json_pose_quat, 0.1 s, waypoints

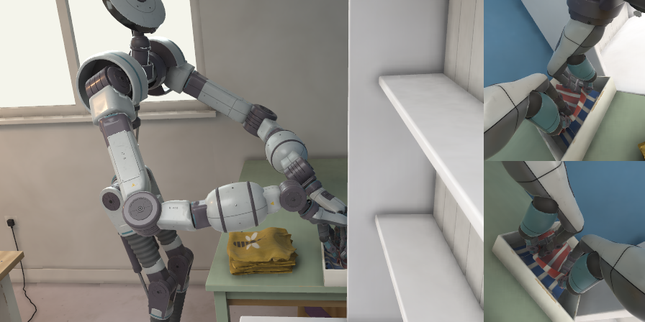R 802 -325 857, 19 -12 -97, 91 41 12, 0, tips 21 45 153, 28 65 154, 6 63 155. L 787 -237 856, 18 -12 -98, -89 41 -21, 0, tips 21 -44 152, 30 -62 155, 6 -62 153. Base. Camera 907 -1690 1685, -26 90 -35, 96 26 -7
{"right": {"position": [0.802, -0.325, 0.857], "rotation": [0.114, 0.545, 0.831, 0.000], "gripper": 0.000, "thumb": [0.021, 0.045, 0.153], "index": [0.028, 0.065, 0.154], "middle": [0.006, 0.063, 0.155]}, "left": {"position": [0.787, -0.237, 0.856], "rotation": [0.045, -0.533, 0.839, -0.098], "gripper": 0.000, "thumb": [0.021, -0.044, 0.152], "index": [0.030, -0.062, 0.155], "middle": [0.006, -0.062, 0.153]}, "base": [0.000, 0.000, 0.000]}

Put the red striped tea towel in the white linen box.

{"right": {"position": [0.802, -0.325, 0.858], "rotation": [0.116, 0.544, 0.831, 0.003], "gripper": 0.032, "thumb": [0.021, 0.031, 0.153], "index": [0.030, 0.085, 0.155], "middle": [0.006, 0.084, 0.154]}, "left": {"position": [0.786, -0.237, 0.857], "rotation": [0.047, -0.533, 0.838, -0.103], "gripper": 0.030, "thumb": [0.022, -0.032, 0.154], "index": [0.029, -0.085, 0.155], "middle": [0.006, -0.082, 0.154]}}
